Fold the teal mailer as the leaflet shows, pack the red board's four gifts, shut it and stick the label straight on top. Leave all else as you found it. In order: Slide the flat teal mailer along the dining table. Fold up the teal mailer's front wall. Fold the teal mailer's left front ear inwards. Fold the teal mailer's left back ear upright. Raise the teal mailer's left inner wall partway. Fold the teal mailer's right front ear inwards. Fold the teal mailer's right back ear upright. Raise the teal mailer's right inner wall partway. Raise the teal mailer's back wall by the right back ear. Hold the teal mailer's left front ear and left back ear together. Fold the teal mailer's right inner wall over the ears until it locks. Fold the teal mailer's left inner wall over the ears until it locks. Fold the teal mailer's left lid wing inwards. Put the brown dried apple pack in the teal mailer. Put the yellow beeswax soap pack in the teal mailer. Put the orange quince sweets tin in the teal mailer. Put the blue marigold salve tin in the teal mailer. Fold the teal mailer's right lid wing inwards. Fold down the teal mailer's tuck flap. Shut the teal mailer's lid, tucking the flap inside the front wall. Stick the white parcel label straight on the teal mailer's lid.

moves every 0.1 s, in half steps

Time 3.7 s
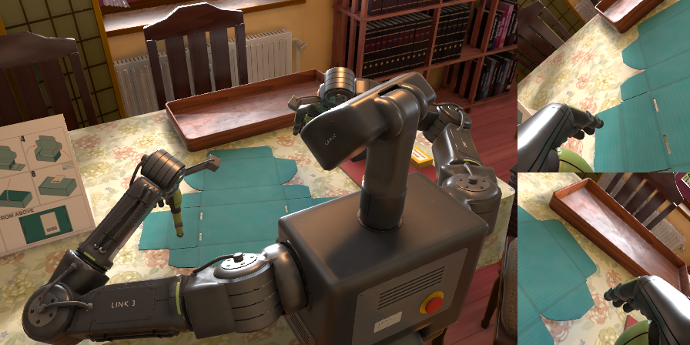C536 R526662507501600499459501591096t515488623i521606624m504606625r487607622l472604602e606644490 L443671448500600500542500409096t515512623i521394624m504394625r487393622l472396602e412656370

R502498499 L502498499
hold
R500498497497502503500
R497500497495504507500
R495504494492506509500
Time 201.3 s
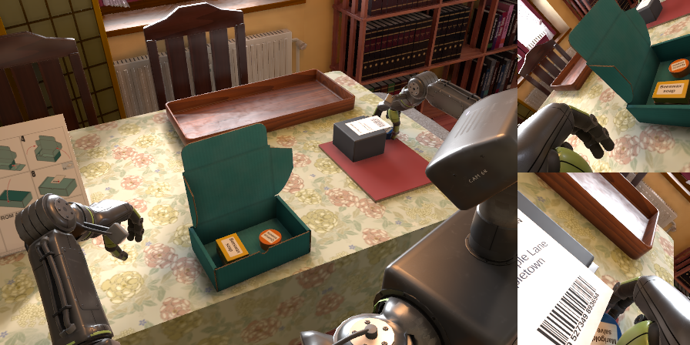C536 R593693567500600500454500589053t515512624i524582626m506580626r490540566l478539560e641647479 L430655409505599516471517406028t515474624i524431625m506432625r490460566l479461559e453643322

Rt500504500i500495500m500494500
Rt500504500i500495500m500494500
Rt500499500i500495500m500500499
Ri500495500
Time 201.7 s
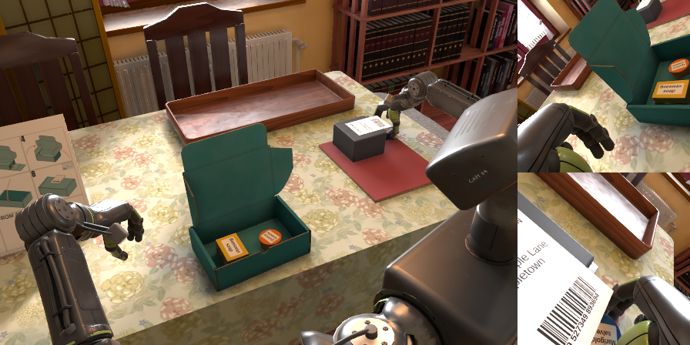C536 R593693567500600500454500589050t515512624i524576626m506577626r490540566l478539560e641647479 L430655409505599516471517406028t515474624i524431625m506432625r490460566l479461559e453643322

Rt500503500i500499500m500497499
Rt501509499i500498499m500494499r500500499l501500499
Rt501514499i499497499m500493499r500500497l501500497
Rt501514499i499495499
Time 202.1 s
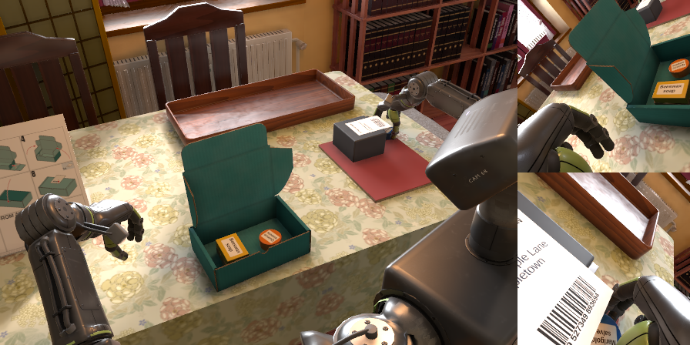C536 R593693567500600500454500589048t515513624i524576625m506576625r490540564l479539558e641647479 L430655409505599516471517406028t515474624i524431625m506432625r490460566l479461559e453643322

Rm500493499r500500497
Rr500500497l501500498
Rl501500498
Rr500500497l500500498
Rr500501497l500500498
hold
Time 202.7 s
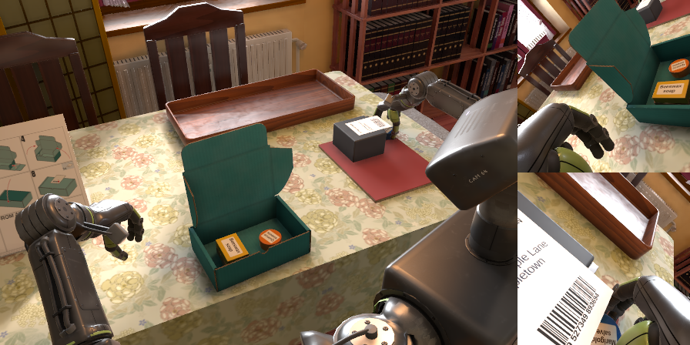C536 R593693567500600500454500589047t515514625i524576625m506576625r490540560l479540554e641647479 L430655409505599516471517406028t515474624i524431625m506432625r490460566l479461559e453643322

Rr500501497l500501498
hold
hold
Rt500512498r500501499l500501499
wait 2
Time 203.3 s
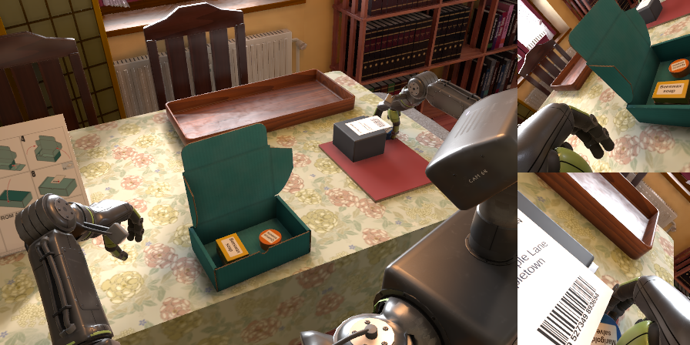C536 R593693567500600500454500589047t515514624i524576625m506576625r490542557l478541552e641647479 L430655409505599516471517406028t515474624i524431625m506432625r490460566l479461559e453643322

R508450501t500512499r500501499l500501499e501478502
R515404502e500460503
R518384500e497456503
R513390491500496500500
